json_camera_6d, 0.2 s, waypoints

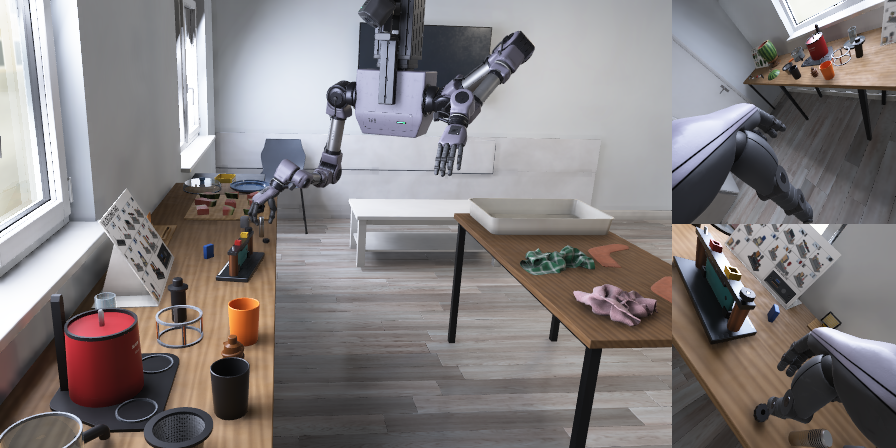R -285 -11 2312, -4 96 29, -91 9 -41, 39, tips 15 20 124, 23 74 126, 5 74 125, -11 40 66, -27 38 59. L 340 -173 1835, -3 96 28, 41 -24 88, 96, tips 15 12 123, 26 -105 124, 5 -106 125, -16 -106 122, -40 -102 103. Base. Camera 743, 3 -96 -28
{"right": {"position": [-0.285, -0.011, 2.312], "rotation": [0.420, 0.276, -0.864, -0.907, 0.088, -0.413], "gripper": 0.039, "thumb": [0.015, 0.020, 0.124], "index": [0.023, 0.074, 0.126], "middle": [0.005, 0.074, 0.125], "ring": [-0.011, 0.040, 0.066], "little": [-0.027, 0.038, 0.059]}, "left": {"position": [0.340, -0.173, 1.835], "rotation": [-0.911, -0.144, 0.387, 0.412, -0.243, 0.878], "gripper": 0.096, "thumb": [0.015, 0.012, 0.123], "index": [0.026, -0.105, 0.124], "middle": [0.005, -0.106, 0.125], "ring": [-0.016, -0.106, 0.122], "little": [-0.040, -0.102, 0.103]}, "base": [0.000, 0.000, 0.000]}

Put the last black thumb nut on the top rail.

{"right": {"position": [-0.280, 0.011, 2.341], "rotation": [0.551, 0.248, -0.797, -0.834, 0.128, -0.537], "gripper": 0.039, "thumb": [0.015, 0.020, 0.124], "index": [0.023, 0.074, 0.126], "middle": [0.005, 0.074, 0.125], "ring": [-0.011, 0.040, 0.066], "little": [-0.027, 0.038, 0.059]}, "left": {"position": [0.340, -0.173, 1.834], "rotation": [-0.911, -0.143, 0.387, 0.412, -0.243, 0.878], "gripper": 0.096, "thumb": [0.015, 0.012, 0.123], "index": [0.026, -0.105, 0.124], "middle": [0.005, -0.106, 0.125], "ring": [-0.016, -0.106, 0.122], "little": [-0.040, -0.102, 0.103]}, "base": [0.000, 0.000, 0.000]}
